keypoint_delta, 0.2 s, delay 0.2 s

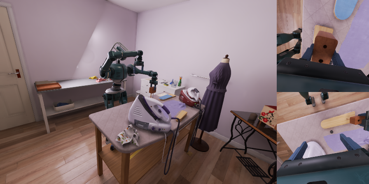R 17 231 1346, 0 100 0, 74 0 67, 110. L 239 481 1522, 1 100 0, 68 -1 -73, 54. Base. Camera 1536, 3 34 94, 100 -8 0

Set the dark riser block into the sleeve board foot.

R500500500 L500508500493501507507501492 B500500500
